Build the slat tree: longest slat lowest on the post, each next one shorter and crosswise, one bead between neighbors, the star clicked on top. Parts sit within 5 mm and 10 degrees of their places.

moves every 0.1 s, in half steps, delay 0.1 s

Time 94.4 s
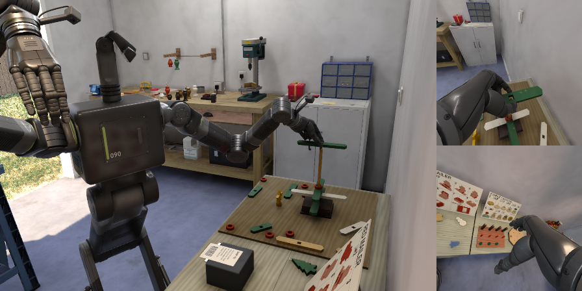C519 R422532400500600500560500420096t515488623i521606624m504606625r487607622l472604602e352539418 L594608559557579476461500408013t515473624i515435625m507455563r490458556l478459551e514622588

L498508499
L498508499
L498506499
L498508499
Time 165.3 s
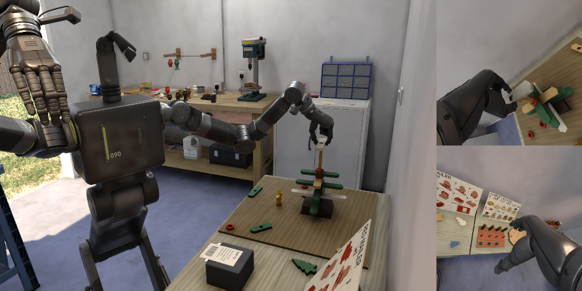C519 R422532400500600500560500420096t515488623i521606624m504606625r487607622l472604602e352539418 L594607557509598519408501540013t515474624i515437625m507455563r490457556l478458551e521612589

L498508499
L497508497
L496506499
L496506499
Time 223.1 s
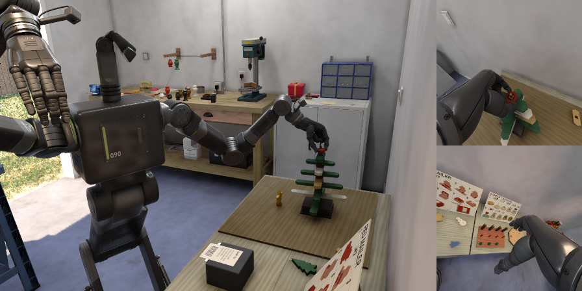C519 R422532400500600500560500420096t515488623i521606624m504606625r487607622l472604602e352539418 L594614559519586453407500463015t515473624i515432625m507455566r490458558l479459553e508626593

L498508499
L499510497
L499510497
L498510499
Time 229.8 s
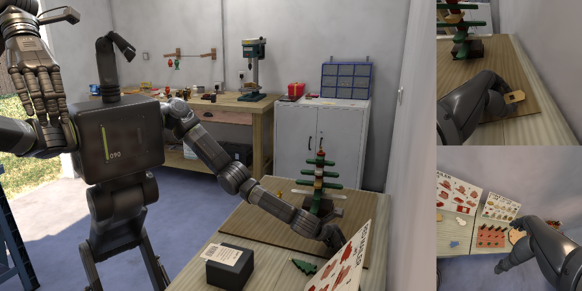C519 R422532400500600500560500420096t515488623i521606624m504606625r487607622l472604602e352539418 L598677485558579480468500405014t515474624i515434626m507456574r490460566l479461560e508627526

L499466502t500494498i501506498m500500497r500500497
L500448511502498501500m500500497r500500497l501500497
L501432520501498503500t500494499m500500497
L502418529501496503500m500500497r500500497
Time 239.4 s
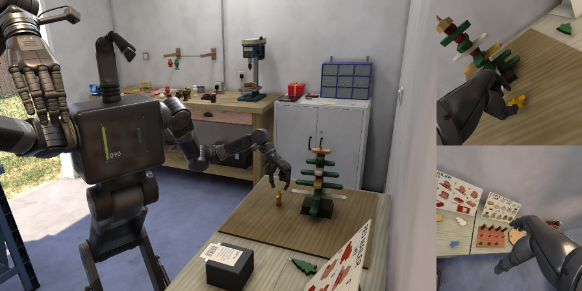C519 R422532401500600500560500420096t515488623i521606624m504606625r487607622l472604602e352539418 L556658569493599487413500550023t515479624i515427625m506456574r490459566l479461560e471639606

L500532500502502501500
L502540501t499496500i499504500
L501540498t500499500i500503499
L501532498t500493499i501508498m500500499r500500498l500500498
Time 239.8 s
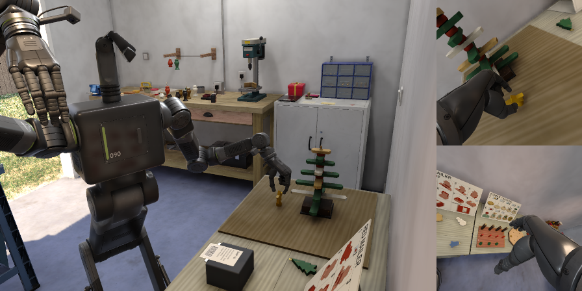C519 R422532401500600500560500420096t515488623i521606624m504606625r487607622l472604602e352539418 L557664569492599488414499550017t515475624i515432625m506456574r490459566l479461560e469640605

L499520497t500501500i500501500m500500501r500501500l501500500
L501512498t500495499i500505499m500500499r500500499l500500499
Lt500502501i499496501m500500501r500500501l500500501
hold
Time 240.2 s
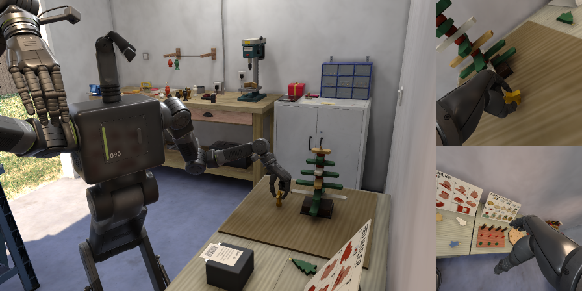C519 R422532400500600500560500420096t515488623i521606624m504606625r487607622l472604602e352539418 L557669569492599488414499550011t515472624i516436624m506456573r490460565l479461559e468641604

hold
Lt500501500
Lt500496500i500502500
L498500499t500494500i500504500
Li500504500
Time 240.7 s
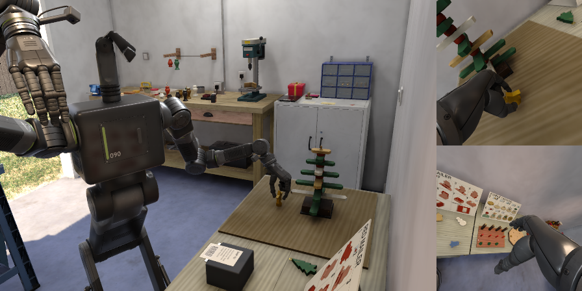C519 R422532401500600500560500420096t515488623i521606624m504606625r487607622l472604602e352539418 L557669569492599488414499550014t515473624i515433625m506456574r490460566l478461559e468641604

Lt500495500i500504500
Lt500496500i501505500
Lt500496500
L501500498t500496500i501505500
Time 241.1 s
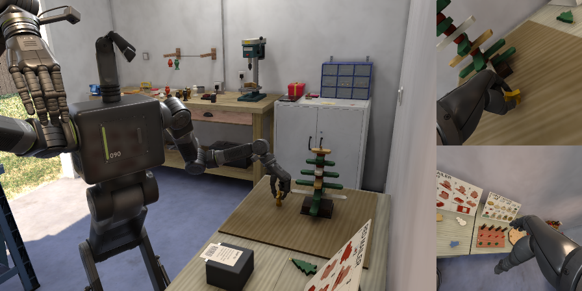C519 R422532401500600500560500420096t515488623i521606624m504606625r487607622l472604602e352539418 L557670569492599488414499550004t515467625i515438625m506456574r490460566l478461559e467641604

Lt500495500i500505500
Lt500499500i500501500
Lt500494498i500505498m500500499r500500499l501500499
L501498498t501488496i502510496m500500497r500500497l501500497
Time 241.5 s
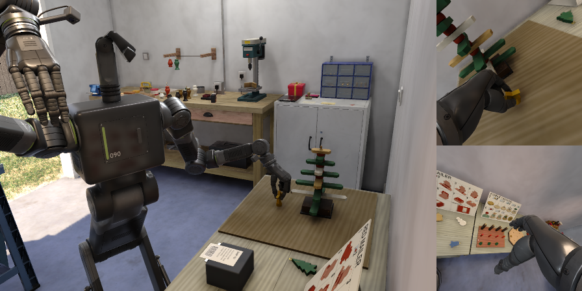C519 R421532401500600500560500420096t515488623i521606624m504606625r487607622l472604602e352539418 L557670569492599488414499550001t515465625i516441626m506456574r490460566l478461559e468641604

L501494498t501485494i502513494
L501488498i502513495m500500497r500500497
L500478500t501486495i502514495m500500497r500500497l501499497
L501468496501498498500m500500497
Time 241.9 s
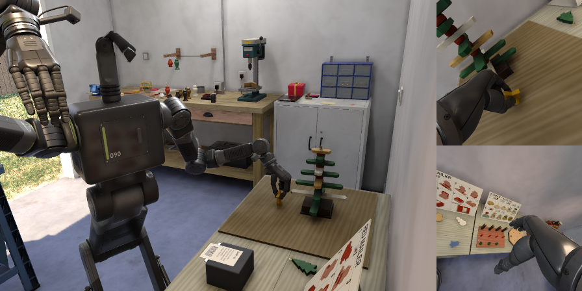C519 R422532401500600500560500420096t515488623i521606624m504606625r487607622l472604602e352539418 L557669569492599488414499550000t515463624i516442625m507456571r490460563l479461557e468641604

L507456481503488499500m500500497r500500497
L516448463503478497500m500500497r500500497l500500498
L524440447505470498500
L532430437508466496500m500500497r500499497l500500498
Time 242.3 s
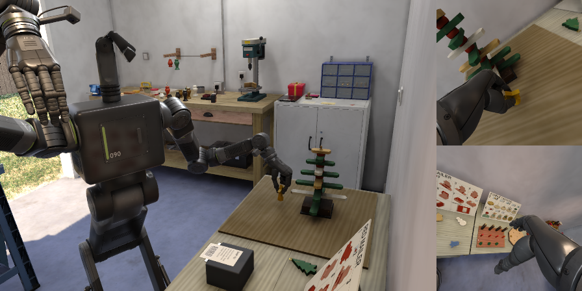C519 R421532401500600500560500420096t515488623i521606624m504606625r487607622l472604602e352539418 L558661566495599489410500544000t515463624i516442625m507456568r490460560l479460554e471640604

L538418437507464498500
L541412440507468498500m500500497l500499499
L543406448504474500500
L544402456503480499500m500499498r499499499
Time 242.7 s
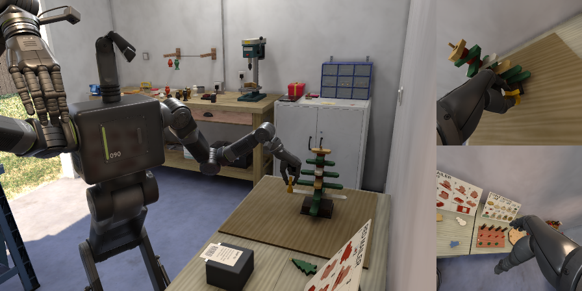C519 R422532400500600500560500420096t515488623i521606624m504606625r487607622l472604602e352539418 L566645553498600493402500520000t515463624i516442625m507456565r491459557l479460552e487638597

L547398466500488500500
L547396477t502486495r499499499l500499499
L548394490496504500500
L548396503494510500500
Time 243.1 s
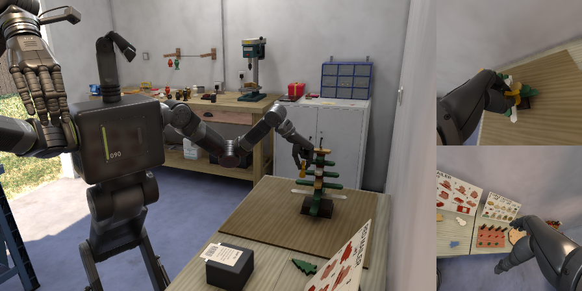C519 R422532400500600500560500420096t515488623i521606624m504606625r487607622l472604602e352539418 L576624546499600494401500511000t515463624i516442625m507455563r490458556l478459551e508627592

L548402513494518500500
L547412524494522500500
L543432535494524500500
L540450542494526500500
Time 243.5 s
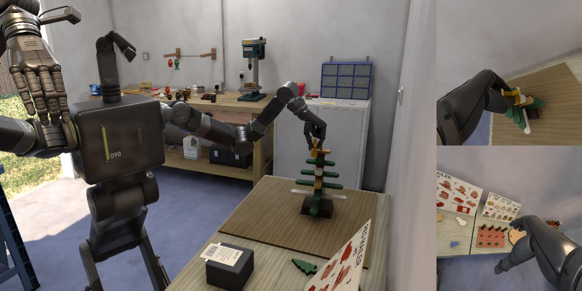C519 R422532400500600500560500420096t515488623i521606624m504606625r487607622l472604602e352539418 L586605548497599490402500522000t515463624i516442625m507455563r490458556l478458551e520612591

L536476541496524500500
L529494536496518500500
L515502523498510499500
hold
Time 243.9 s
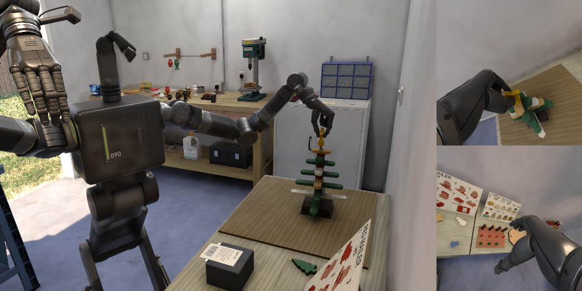C519 R422532400500600500560500420096t515488623i521606624m504606625r487607622l472604602e352539418 L594599557494599487407500537000t515463624i516442625m507455563r490458556l478458551e523605593

hold
hold
hold
hold
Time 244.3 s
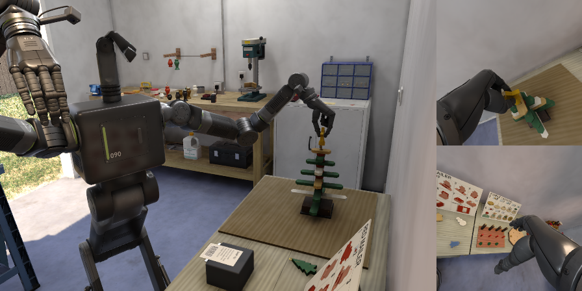C519 R422532400500600500560500420096t515488623i521606624m504606625r487607622l472604602e352539418 L594599558495599487408500539000t515463624i516442625m507455563r490458556l478458551e523605593

L498500499500498500500
L497502501500494500500
L496502500501492498500
L496502499499494497500
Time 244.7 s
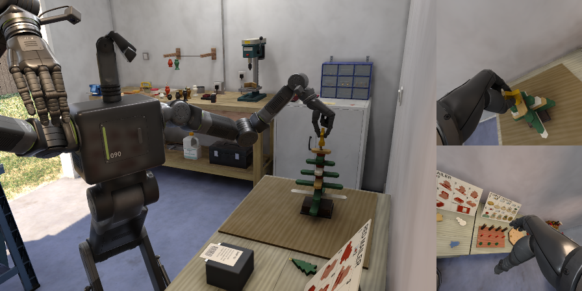C519 R422532400500600500560500420096t515488623i521606624m504606625r487607622l472604602e352539418 L595600558495599487407500536000t515463624i516442625m507455563r490458556l478458551e523605593

L496504499498496499500
L498506499500498500500
L498506499
L498508499
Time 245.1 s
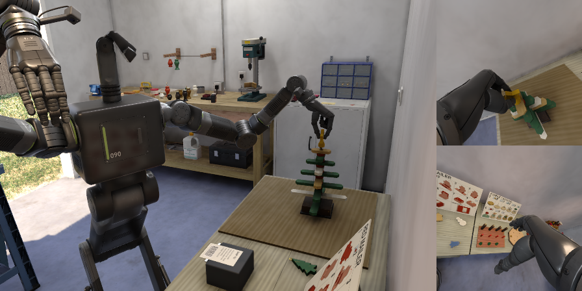C519 R422532400500600500560500420096t515488623i521606624m504606625r487607622l472604602e352539418 L594601558496599486406501534000t515463624i516442625m507455563r490458556l478458551e522607593

L498508499
L498508499
L498506499
L498506499
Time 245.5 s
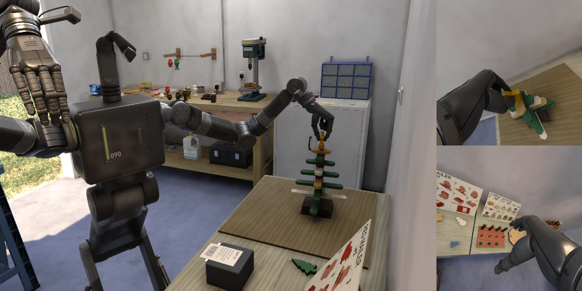C519 R422532400500600500560500420096t515488623i521606624m504606625r487607622l472604602e352539418 L594603558496599486406501534000t515463624i516442625m507455563r490458556l478458551e521609592

hold
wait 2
L499504497
L499506497
L499510497
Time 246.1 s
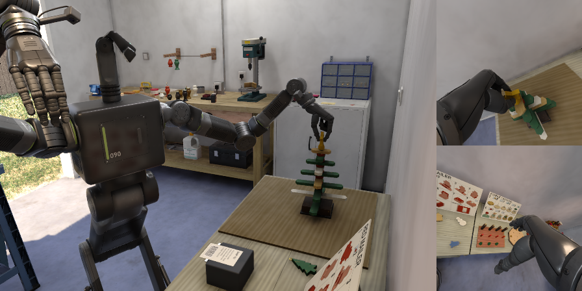C519 R422532400500600500560500420096t515488623i521606624m504606625r487607622l472604602e352539418 L594603558497599486406502534000t515463624i516442625m507455563r490458556l478458551e521609592

L501514498
L501516498
L501520498
L501500498
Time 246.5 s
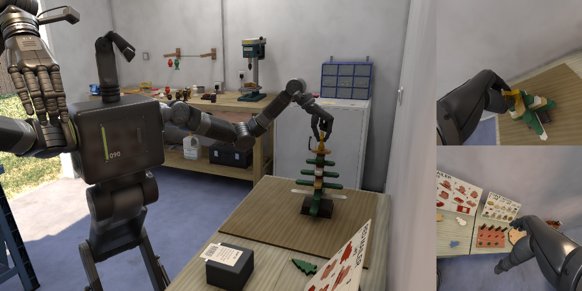C519 R421532400500600500560500420096t515488623i521606624m504606625r487607622l472604602e352539418 L594604558498599486406503534000t515463624i516442625m507455563r490458556l478458551e520610592

hold
hold
hold
hold
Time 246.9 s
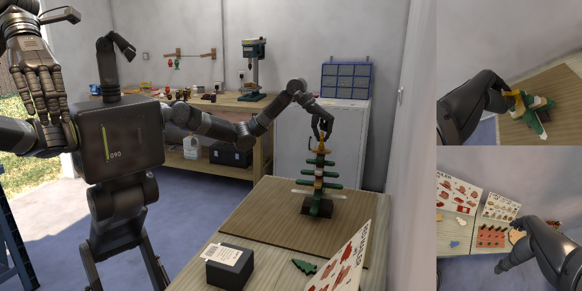C519 R422532400500600500560500420096t515488623i521606624m504606625r487607622l472604602e352539418 L594603558497599486406501534000t515463624i516443625m507455563r490458556l478458551e521609592

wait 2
L498506499
L498508499
L499512497
L499516497
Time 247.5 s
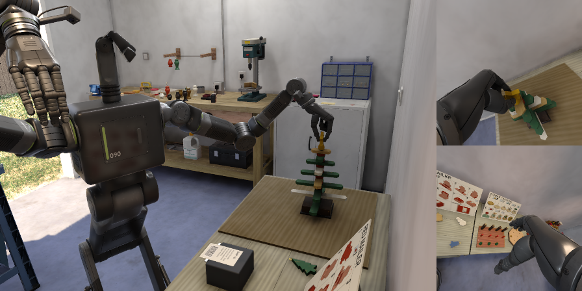C519 R422532400500600500560500420096t515488623i521606624m504606625r487607622l472604602e352539418 L594604558497599486406502534000t515463624i516443625m507455563r490458556l478458551e521610592

L501518498
L501520498
L501524498
L501528498
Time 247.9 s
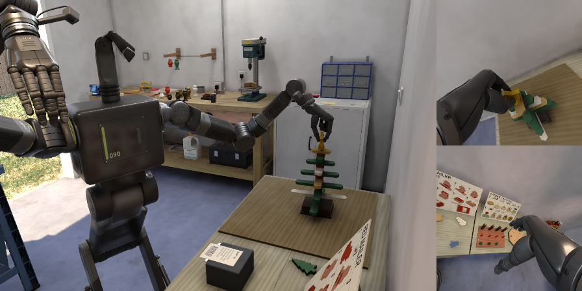C519 R421532400500600500560500420096t515488623i521606624m504606625r487607622l472604602e352539418 L594604558498599486406503534000t515463624i516442625m507455563r490458556l478458551e520610592

L501530498
L501532498
hold
L504502500500500500500
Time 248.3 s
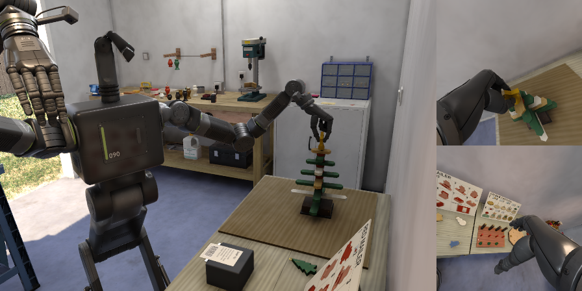C519 R421532400500600500560500420096t515488623i521606624m504606625r487607622l472604602e352539418 L594604558499599486406504534000t515462623i516442625m507455563r490458556l478458551e520611592

L504502500501500503500
hold
hold
hold
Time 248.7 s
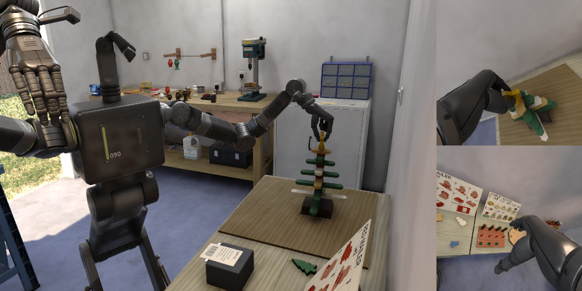C519 R422532400500600500560500420096t515488623i521606624m504606625r487607622l472604602e352539418 L594604558498599486406503534000t516463624i516443625m507455563r490458556l478458551e520610592

L501506498
L501506498501500503500
L499508497
L499512497501500503500
L499516497
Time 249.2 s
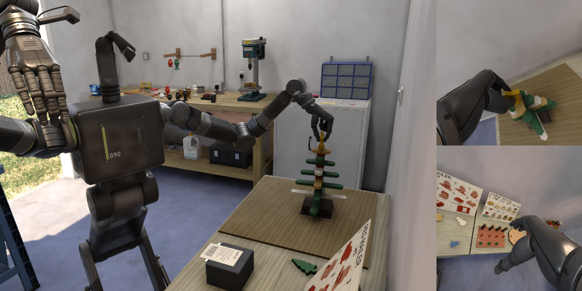C519 R422532400500600500560500420096t515488623i521606624m504606625r487607622l472604602e352539418 L594604558497599486406502534000t515463624i516443625m507455563r490458556l478458551e521610592

L499518497
L499520497
L501524498
L501528498
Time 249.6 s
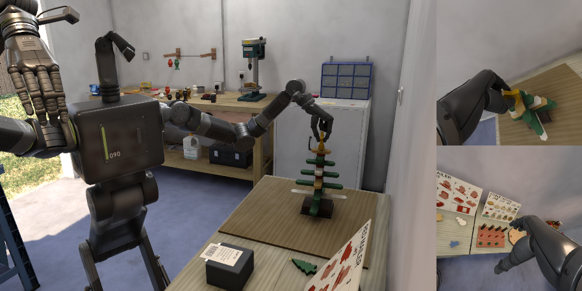C519 R421532400500600500560500420096t515488623i521606624m504606625r487607622l472604602e352539418 L594604558498599486406503534000t515463624i516442625m507455563r490458556l478458551e520610592

L501530498
L501534498
L501536498
L501538498
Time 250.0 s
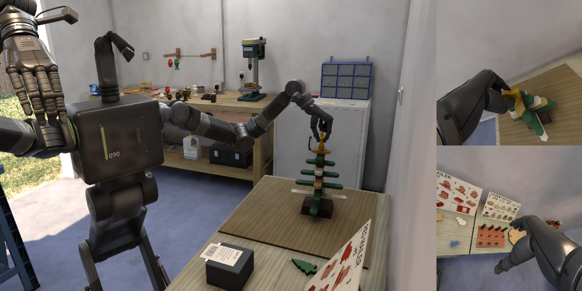C519 R421532400500600500560500420096t515488623i521606624m504606625r487607622l472604602e352539418 L594604558499599486406504534000t516462623i516442625m507455563r490458556l478458551e520611592

L501542498
L503544497
L503546497
L503546497
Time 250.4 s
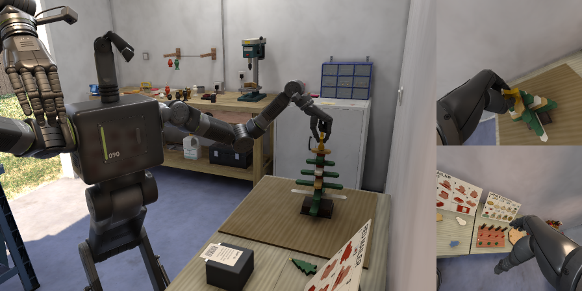C519 R420532400500600500560500420096t515488623i521606624m504606625r487607622l472604602e352539418 L594605558500599486406504534000t516461623i516441625m507455563r490458556l478458551e519612592

hold
hold
hold
L506502500500500500500
hold
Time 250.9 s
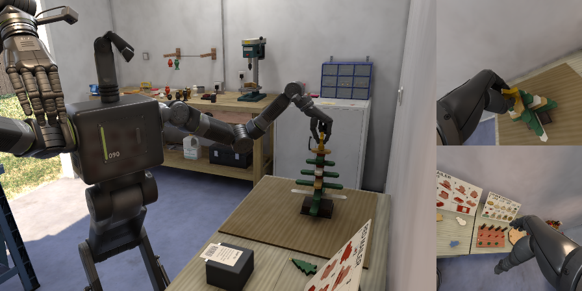C519 R421532400500600500560500420096t515488623i521606624m504606625r487607622l472604602e352539418 L594606558499599486406504534000t516462623i516442625m507455563r490458556l478458551e519612592

hold
Li502512496r500499500
hold
hold
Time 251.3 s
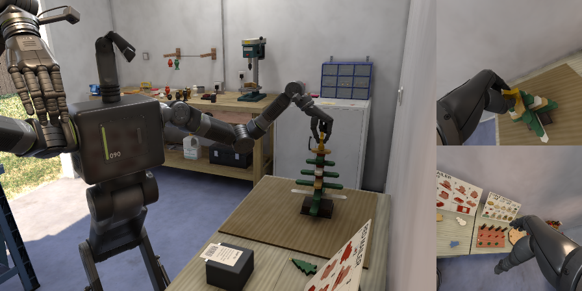C519 R421532400500600500560500420096t515488623i521606624m504606625r487607622l472604602e352539418 L594605558500599485406505534000t516464624i516443625m507455563r490458556l478458551e519612592

L503500499500500500500
hold
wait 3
L498522499500500504500t500491498i501506498
L498536499502500507500t500499500i500501500
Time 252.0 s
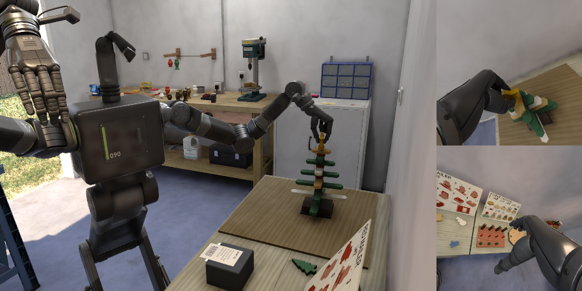C519 R421532400500600500560500420096t515488623i521606624m504606625r487607622l472604602e352539418 L594605558500599485406505534000t516464624i516443625m507455563r490457556l478458551e519612592

L500526500504500508500t500501500i500499500
L504510501t500503500i500499500
L505484508t500503500i500500499
L506464517t500503500i500498500
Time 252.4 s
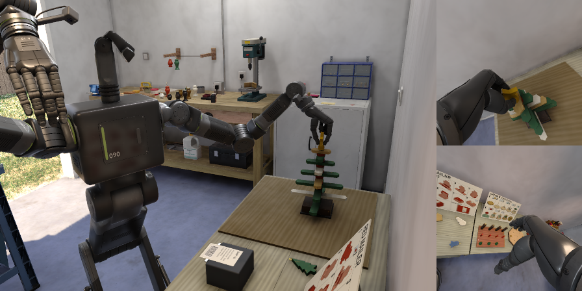C519 R421532400500600500560500420096t515488623i521606624m504606625r487607622l472604602e352539418 L594607558497599486406502534002t516465624i516440625m507455563r490457556l478458551e520612592

L508462524497492501500t499509500i499492500m500500502r500501502l500501501
L508476531495482502500t499513500i499487500m500501506r500502506l501502506
L508498543495478502500i499489500m500501504r500501505l500501504
L509512552497478501500m499501507r500501503l500501503
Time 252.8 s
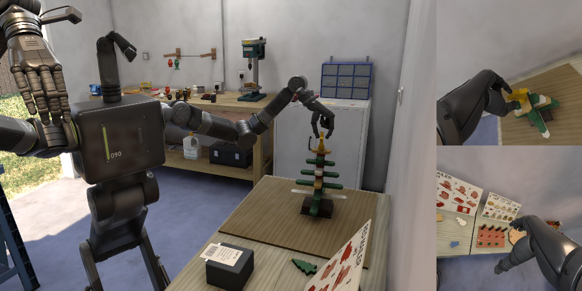C519 R422532401500600500560500420096t515488623i521606624m504606625r487607622l472604602e352539418 L596602563496599485404500528014t516473624i515434625m507455565r490458558l478459552e522607593

L504514542500484500500m499500506r500500502l501502503
L495508524500488500500r500500502l501502503
L487498512502496501500r500500502
L482492508502504501500m500500502r500500502
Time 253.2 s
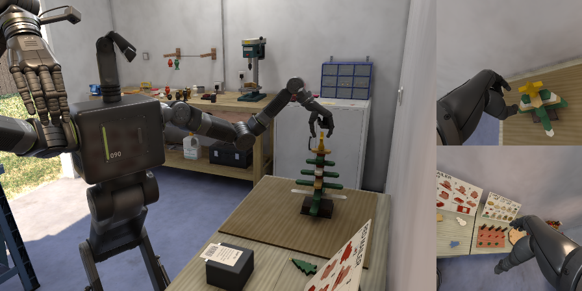C519 R422532401500600500560500420096t515488623i521606624m504606625r487607622l472604602e352539418 L597604572497598482401500516023t515480624i515427625m506456573r490459563l479462558e519610594

L478488509503512499500r500500502l500499501
L474488507503514499500r500500502
L470486506504516501500l500499501
L468484505504516501500r500501501
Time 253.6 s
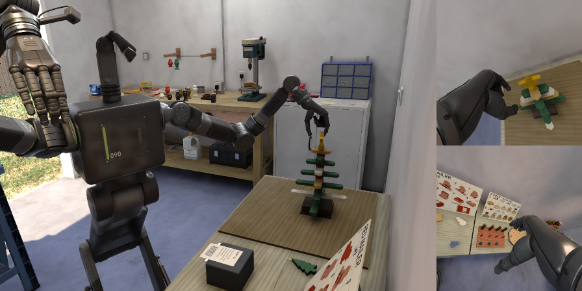C519 R422532400500600500560500420096t515488623i521606624m504606625r487607622l472604602e352539418 L593602574497599484402500522023t515480624i515427625m506456574r490459565l478461559e519610595

L469484503503516499500r500501501e492496516
L470486500503514499500e489494524
L481490499502508501500e493494519
hold
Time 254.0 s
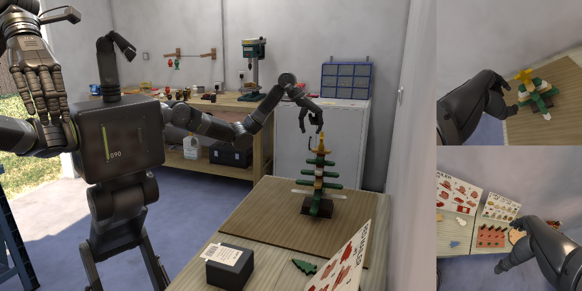C519 R422532400500600500560500420096t515488623i521606624m504606625r487607622l472604602e352539418 L587600575495599487405500533023t515480624i515427625m506456574r490460566l478461559e517610598

L498498499
hold
hold
hold
